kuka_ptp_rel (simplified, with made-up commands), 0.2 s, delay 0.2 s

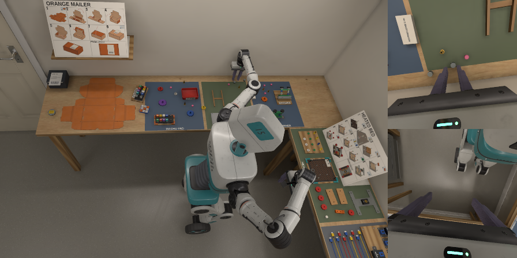R joints -11 136 44 121 -39 86 -128, 303 -217 1064, 0 0 -100, 0 100 0, 128. L joints 90 42 90 52 -90 -90 -4, 265 765 840, 0 0 -100, -100 0 0, 29. Torso joints 277. Base. Camera -340 -582 2394, 13 50 -86, 99 -9 10

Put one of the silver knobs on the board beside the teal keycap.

L: PTP_REL {A1 -1.03, A2 -1.61, A3 0.96, A4 3.32, A5 0.48, A6 0.67, A7 -1.72}
